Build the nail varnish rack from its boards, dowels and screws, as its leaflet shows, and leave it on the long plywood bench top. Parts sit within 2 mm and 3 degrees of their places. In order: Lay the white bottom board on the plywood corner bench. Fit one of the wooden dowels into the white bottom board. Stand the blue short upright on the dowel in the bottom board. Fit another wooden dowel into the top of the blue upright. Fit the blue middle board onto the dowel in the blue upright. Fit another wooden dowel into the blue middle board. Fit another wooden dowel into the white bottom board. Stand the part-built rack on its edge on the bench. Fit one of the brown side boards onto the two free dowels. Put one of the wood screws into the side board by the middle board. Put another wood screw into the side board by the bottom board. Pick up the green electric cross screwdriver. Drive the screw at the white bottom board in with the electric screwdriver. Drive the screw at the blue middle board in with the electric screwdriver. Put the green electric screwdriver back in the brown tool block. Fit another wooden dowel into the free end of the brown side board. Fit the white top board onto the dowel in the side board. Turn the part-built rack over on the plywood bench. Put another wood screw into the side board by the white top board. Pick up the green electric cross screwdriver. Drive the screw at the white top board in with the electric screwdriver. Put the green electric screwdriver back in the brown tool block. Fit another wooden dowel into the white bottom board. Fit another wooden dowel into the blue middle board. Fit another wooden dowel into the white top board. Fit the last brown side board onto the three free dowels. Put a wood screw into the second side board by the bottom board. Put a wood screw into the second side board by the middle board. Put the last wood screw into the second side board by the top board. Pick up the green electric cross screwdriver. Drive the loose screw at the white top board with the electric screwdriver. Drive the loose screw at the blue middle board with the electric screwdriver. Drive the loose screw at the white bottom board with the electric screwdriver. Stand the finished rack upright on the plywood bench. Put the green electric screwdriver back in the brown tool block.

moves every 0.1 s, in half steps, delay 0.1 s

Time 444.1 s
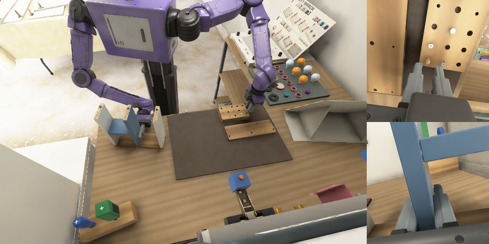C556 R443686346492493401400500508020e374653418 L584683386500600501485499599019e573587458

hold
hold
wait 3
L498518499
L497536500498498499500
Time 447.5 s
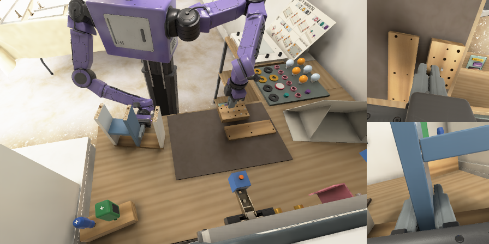C556 R443686346492493401400500508020e374653418 L552660374500600502484498599007e575584452

L349442455
L351436459500500503500
L353430463
L358424466499500504500
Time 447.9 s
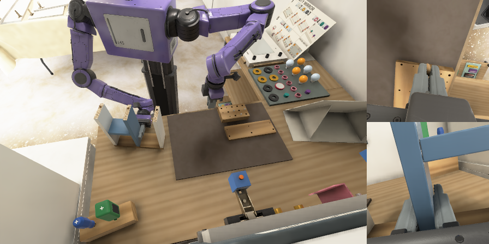C556 R443686346492493401400500508020e374653418 L527650366499600503484497599007e579589433

L358418469
L360416470499500502500
L360416473497500500500
L359418472496500499500e411516336
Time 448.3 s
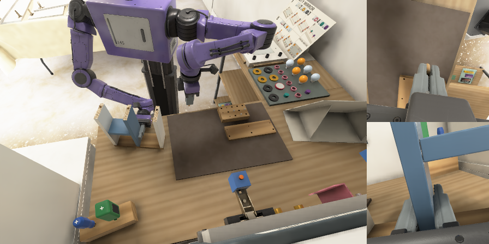C556 R443686346492493401400500508020e374653418 L503637361498600502484497599007e575595408

L360428473e391506349
L365446474497500498500e383502365
L393484480e403502405
L424520485
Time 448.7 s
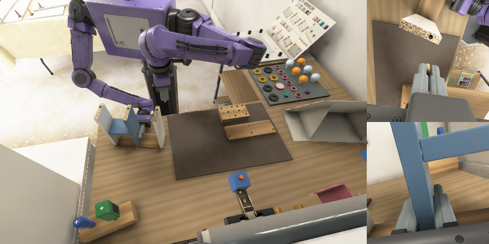C556 R443686346492493401400500508020e374653418 L480625356500600501484499599007e559597381

L462546491
L485554496
L497540498
L500522500
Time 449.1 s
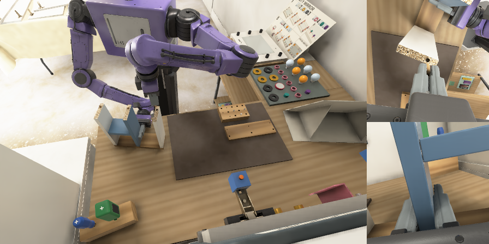C556 R443686346492493401400500508020e374653418 L473632355500600500484500599007e551600374

hold
L500502500
hold
hold
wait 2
